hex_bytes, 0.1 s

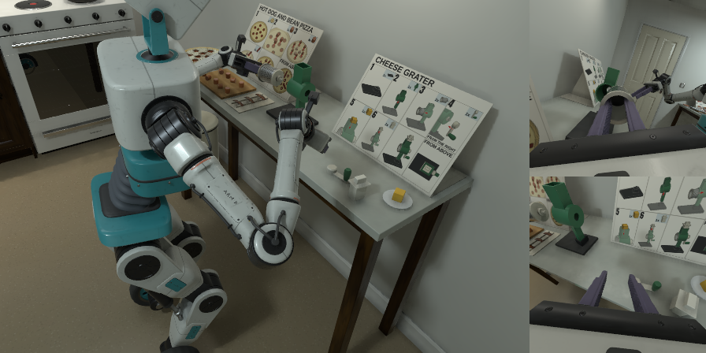R 182 634 991, 35 65 67, 80 17 -58, 50. L 46 587 1365, 65 -6 -76, -70 -43 -57, 27. Base. Camera 737, 3 61 79, 100 -5 0

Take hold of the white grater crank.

7C88B083B7B07FB7909C08107708247CC7AF7BCBDF800800800
